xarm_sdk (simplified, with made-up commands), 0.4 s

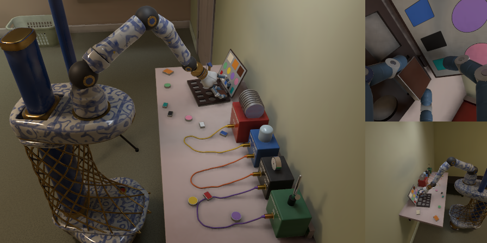R 618 367 53, 69 22 -69, 62 -66 42, 58, tips 0 -38 147, 30 17 146, -33 19 147. Base. Camera 573 -1028 1002, -9 76 -65, 99 12 0
arm.set_servo_cartesian([618.4, 366.7, 52.7, 148.8, -36.6, 63.0])
arm.set_gripper_position(346)
arm.move_thumb(0.0, -37.9, 146.8)
arm.move_index(30.3, 17.2, 146.5)
arm.move_middle(-32.8, 19.2, 146.8)
base.move(0.0, 0.0, 0.0)

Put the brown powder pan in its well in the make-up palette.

arm.set_servo_cartesian([618.1, 366.7, 43.7, 147.3, -37.4, 63.4])
arm.set_gripper_position(326)
arm.move_thumb(0.0, -35.5, 146.3)
arm.move_index(29.7, 16.7, 146.5)
arm.move_middle(-30.5, 16.5, 146.8)
